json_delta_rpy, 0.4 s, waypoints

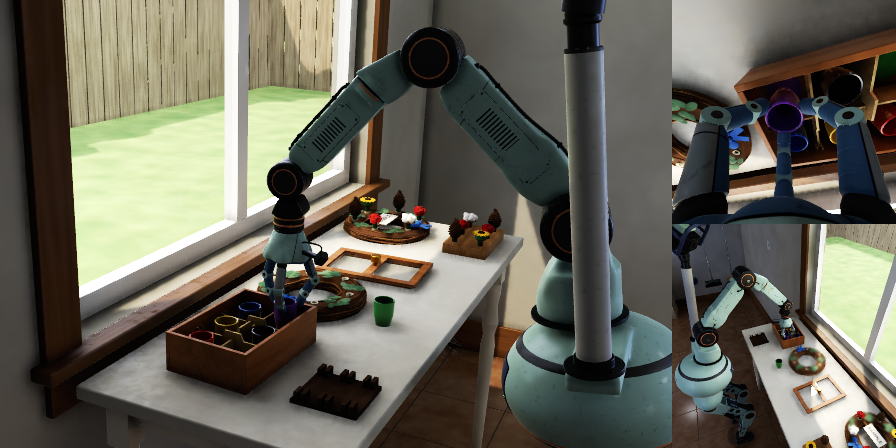R 484 74 95, 1 0 -100, 75 66 1, 38, tips 0 -26 146, 23 14 146, -24 14 146. Base. Camera -176 1378 716, 38 -88 -30, -91 -41 4

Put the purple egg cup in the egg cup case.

{"arm": {"position": {"x": 0.3, "y": 0.1, "z": -28.1}, "rotation": {"roll": 0.0, "pitch": -0.1, "yaw": 0.0}, "grip": 0.16, "thumb": {"thumb_x": 0.0, "thumb_y": 8.6, "thumb_z": -2.9}, "index": {"index_x": -11.6, "index_y": -6.1, "index_z": -4.8}, "middle": {"middle_x": 12.0, "middle_y": -5.9, "middle_z": -4.2}}, "base": {"forward": 0.0, "left": -0.2, "turn_left": 0.0}}
